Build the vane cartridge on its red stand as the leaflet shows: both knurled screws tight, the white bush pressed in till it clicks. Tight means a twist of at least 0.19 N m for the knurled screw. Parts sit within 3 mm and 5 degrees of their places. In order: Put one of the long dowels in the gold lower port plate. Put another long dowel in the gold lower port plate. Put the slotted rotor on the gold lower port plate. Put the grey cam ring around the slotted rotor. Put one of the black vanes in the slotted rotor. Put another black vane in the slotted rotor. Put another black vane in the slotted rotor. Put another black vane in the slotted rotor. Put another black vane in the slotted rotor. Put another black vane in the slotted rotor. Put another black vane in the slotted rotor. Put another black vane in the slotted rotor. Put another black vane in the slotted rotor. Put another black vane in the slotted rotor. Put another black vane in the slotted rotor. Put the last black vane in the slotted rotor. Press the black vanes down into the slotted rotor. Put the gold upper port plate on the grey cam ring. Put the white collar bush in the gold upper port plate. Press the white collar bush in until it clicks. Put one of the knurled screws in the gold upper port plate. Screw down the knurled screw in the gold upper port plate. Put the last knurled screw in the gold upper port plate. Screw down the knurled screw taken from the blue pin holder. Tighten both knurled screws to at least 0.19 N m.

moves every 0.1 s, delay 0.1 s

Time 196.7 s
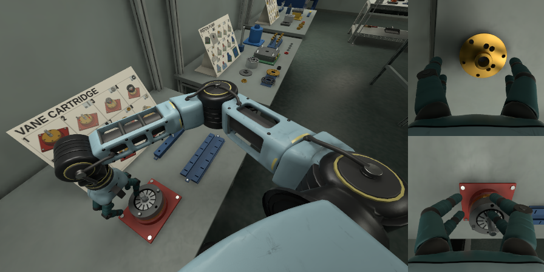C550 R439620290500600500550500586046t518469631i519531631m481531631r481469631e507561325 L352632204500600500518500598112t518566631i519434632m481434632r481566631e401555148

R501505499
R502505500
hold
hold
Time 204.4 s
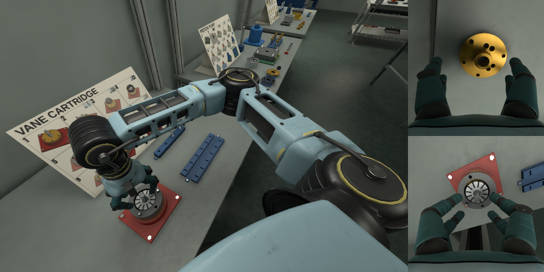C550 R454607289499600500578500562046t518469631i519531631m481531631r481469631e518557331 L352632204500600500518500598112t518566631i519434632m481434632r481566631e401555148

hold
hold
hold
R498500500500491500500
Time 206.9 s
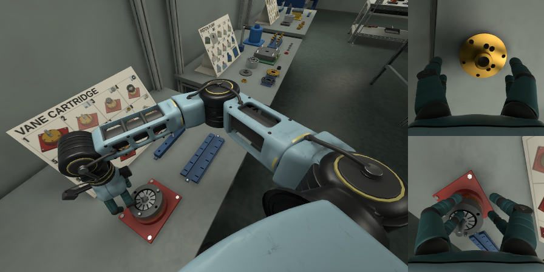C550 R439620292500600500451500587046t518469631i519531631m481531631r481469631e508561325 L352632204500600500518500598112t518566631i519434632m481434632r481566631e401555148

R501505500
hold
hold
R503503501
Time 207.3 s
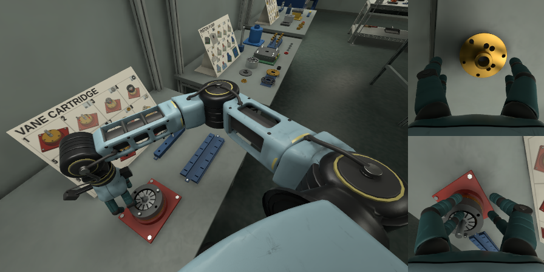C550 R439621292500600499451500587046t518469631i519531631m481531631r481470631e508562325 L352632204500600501518500598112t518566631i519434632m481434632r481566631e401555148

R504503501r500499501
R506502502
R506502502
R505502502
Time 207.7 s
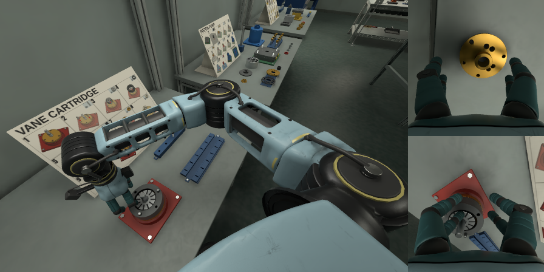C550 R440621292500600499451501587046t518469631i519531631m481531631r481470631e509562326 L352633204500600500518500598112t518566631i519434632m481434632r481566631e401555148

hold
R502500501r500498501
R501497500
R501493500
R501489499
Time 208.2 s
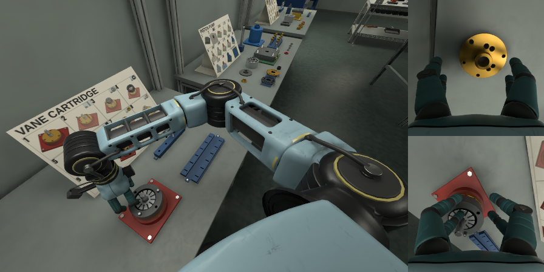C550 R440621293500600499451501587046t518469631i519531631m481531631r481469631e509561326 L352632204500600500518500598112t518566631i519434632m481434632r481566631e401555148

R501489499r500501500
hold
hold
hold
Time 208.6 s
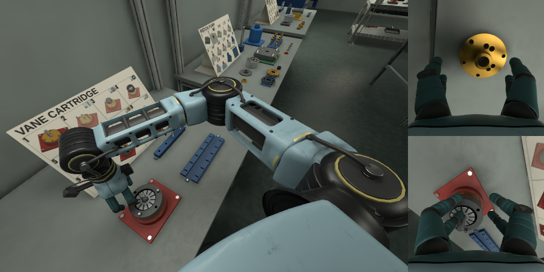C550 R440618292500600500451500587046t518469631i519531631m481531631r481468632e509560326 L352632204500600500518500598112t518566631i519434632m481434632r481566631e401555148

hold
R503491500
R505482499500501500500
R512476498500506500500
R520477497500514500500
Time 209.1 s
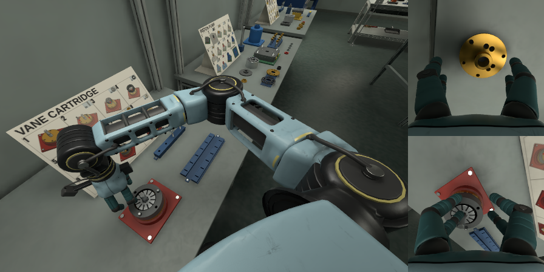C550 R441615292500600500451500587046t518469631i519531631m481531631r481469632e510559326 L352632204500600500518500598112t518566631i519434632m481434632r481566631e401555148

R527482497500526500500
R530489496500536499500
R529493496500540499500
R526495496500538499500
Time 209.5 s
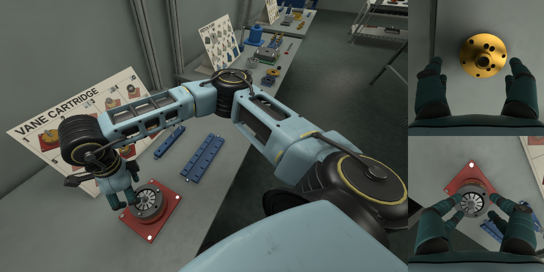C550 R448609291499600500474500596046t518469631i519531631m481531631r481469632e515556329 L352632204500600500518500598112t518566631i519434632m481434632r481566631e401555148

R520497497500531499500
R516498498500523499500
R510499498500514500500
hold
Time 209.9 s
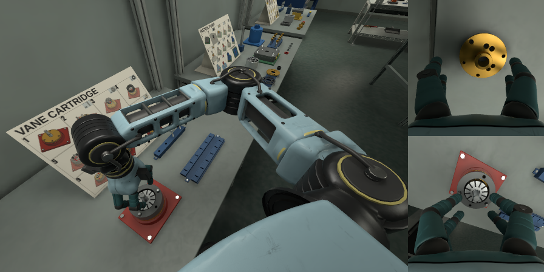C550 R455608290500600500512500599046t518469631i519531631m481531631r481469632e520556331 L352632204500600500518500598112t518566631i519434632m481434632r481566631e401555148

hold
hold
hold
R502495506500503500500t500505500i500495500m500495500r500506500 L499501506500501500500
R503492514500507500500 L496504511
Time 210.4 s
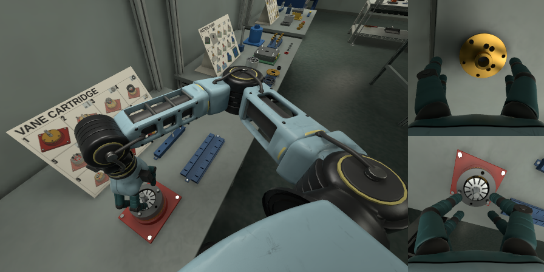C550 R456607290499600500518500598046t518469631i519531631m481531631r481469632e520556332 L352632204500600500518500598112t518566631i519434632m481434632r481566631e401555148

R504494528500514500500t500505500i500495500m500495500r500506500 L496512513500502500500
R505500541500519500500t500505500i500494500m500495500r500506500 L497518510
R506507555500524500500t500503499i500495499m500496499r500505498 L499519505
R508511565500528500500t500506499i500490498m500490498r500510497 L500515502
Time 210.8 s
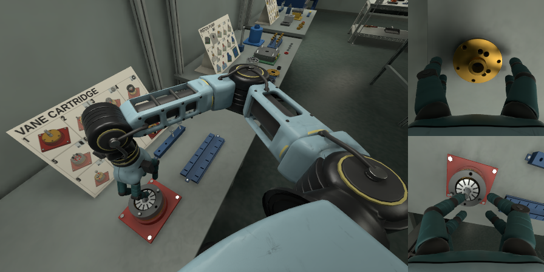C550 R457606298500600500531500595035t518475631i519526631m481525631r481475632e525556333 L351636207500600500520500598112t518566631i519434632m481434632r481566631e397555152

R509512571500531500500t500501500i500497499m500498500r500504499 L502509500
R509513574501532500500t500504500i500494499m500494499r500507499 L502504499
R509513575501533500500t500499501i500503501m500503501r500496501
R509513576501533500500
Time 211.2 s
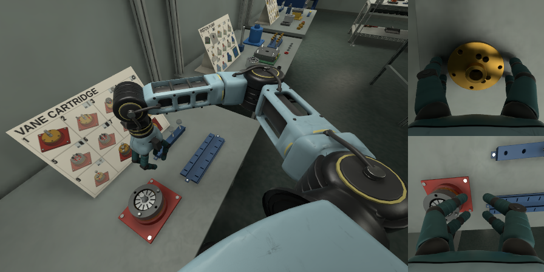C550 R459610320500600499561501579024t518478631i519519630m481520630r481482630e534557335 L351640208500600500520500598112t518566631i519434632m481434632r481566631e396555153

R509513574501532500500
R509513571501531500500
R508512563501527500500
R507511553501523500500
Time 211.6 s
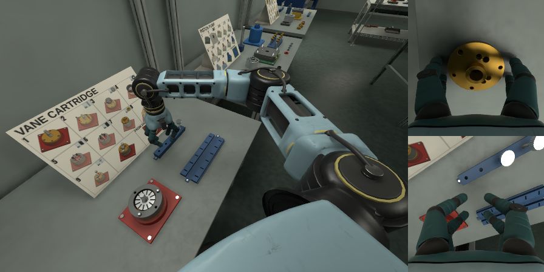C550 R462614345500600499586500551027t518478631i519522631m481522631r481478631e538559335 L351640207500600500520500598112t518566631i519434632m481434632r481566631e396555153

R505511538502517500500
R503512524502513500500
R502509512
hold
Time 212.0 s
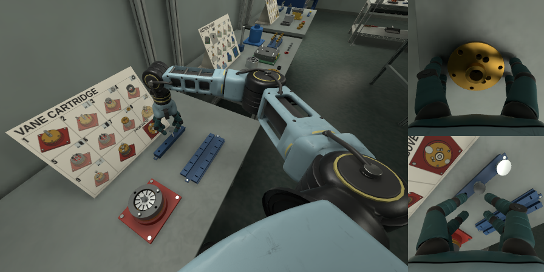C550 R463618359501600499595500531028t518478631i519522631m481522631r481478631e535560335 L351640207500600500520500598112t518566631i519434632m481434632r481566631e396555153

hold
hold
Lt500495500i500505500m500505500r500495500
hold
L500499500i500505499
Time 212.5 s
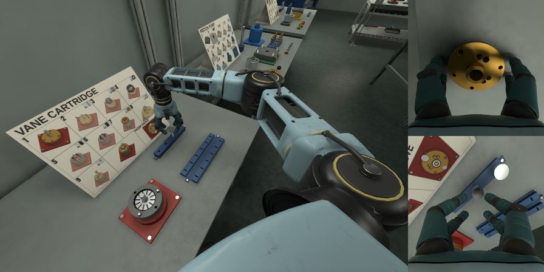C550 R464620362500600500596500527028t518478631i519522631m481522631r481478631e535561335 L351640207500600500520500598112t518565631i519434632m481435632r481566631e396555153

Lt500496499m500503499r500496499
Lt500496499i500503499m500503499r500496499
Lt500496500i500504500m500504500r500496500
Lt500495500i500505500m500505500r500495500
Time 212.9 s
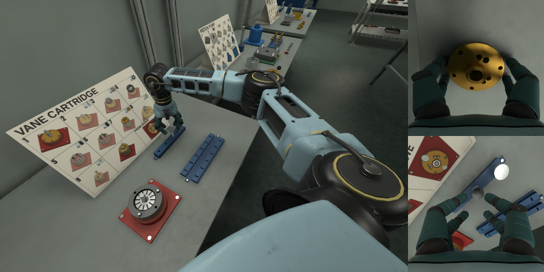C550 R464620362500600500596500527028t518478631i519522631m481522631r481478631e535561335 L350640207500600500520500598101t518557631i519440631m481441631r481559631e396555153

Lt500494500i500505500m500505500r500494500
Li500505500
Lt500500501i500505500m500504500r500495500
Lt500501500i500505500m500499500r500500501
Lt500489501i500513502m500514502r500486502
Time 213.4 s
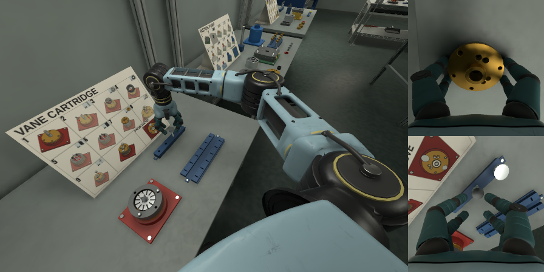C550 R464620362500600500596500527028t518478631i519522631m481522631r481478631e535560334 L350640207500600500520500598092t518554631i519446631m481446631r481554631e396555153

Lt500477500i500527501m500529501r500470500
Lt500470498i500540497m500542496r500456495
Li500540496r500458495
hold
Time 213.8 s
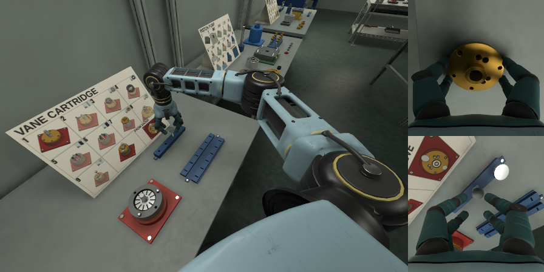C550 R464620361500600500596500527028t518478631i519522631m481522631r481478631e535560334 L350640207500600500520500598086t519550631i519448631m481448632r481551631e396555153

Li500541496
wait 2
L502491500500499500500
L504484502500497500500
L512476509500495500500
L522473517500492500500
L534472527500490501500
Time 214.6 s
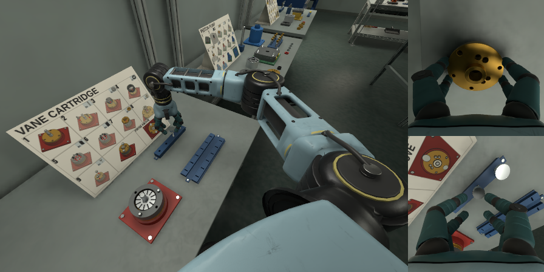C550 R464620362501600500596499527028t518478631i519522631m481522631r481478631e536560335 L352637208500600500517500598086t519550631i519448631m481448632r481551631e397555152

L543476534500488500500
L549479539500487500500
L552481541500486500500
L553482542500486500500
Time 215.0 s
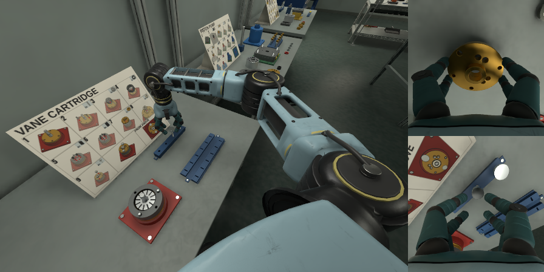C550 R464620362500600500596500527028t518478631i519522631m481522631r481478631e536560335 L364630218500600500504500600086t519550631i519448631m481448632r481551631e397554152

L553481542501486499500
L554482542501486499500
L554482542501486499500
L554482542500486499500
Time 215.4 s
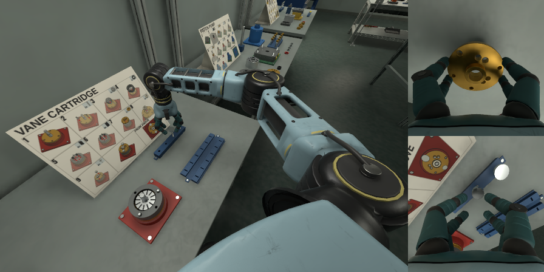C550 R464620362501600500596499527028t518478631i519522631m481522631r481478631e535560334 L381625232499600500488500599086t519550631i519448631m481448632r481551631e392554158

L554482542500486499500
Re498501500 L554482542500486500500e475498554
L554482542500486500500e478496561
L553481542501486500500e481494565
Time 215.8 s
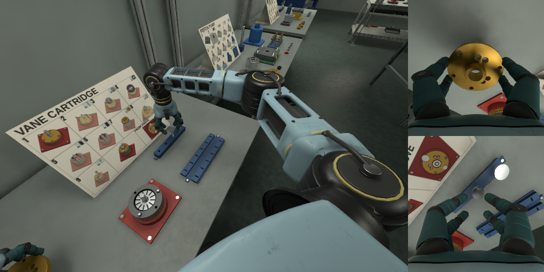C550 R464620361501600500596499527028t518478631i519522631m481522631r481478631e535560334 L399620246500600500471500596086t519550631i519448631m481448632r481551631e384555172

L553481541500486499500e487493568
L553481541501486499500e493493571
L554482542501486499500e500491575
Re498497500 L554482542501486499500e506491574
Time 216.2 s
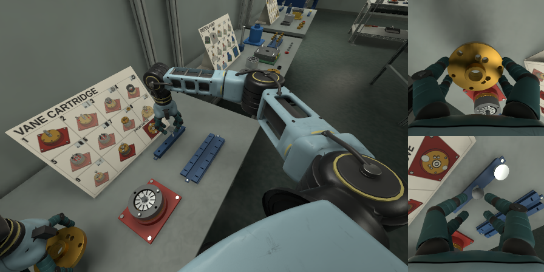C550 R464620361501600500596499527028t518478631i519522631m481522631r481478631e535560334 L416614260499600500455500589086t519550631i519448631m481448632r481551631e379553194

L553483542500486500500e511491572
L553484542500486500500e519492572
L554488541500486500500i501541496m501540496r501460496e524493568
L553491541501486499500
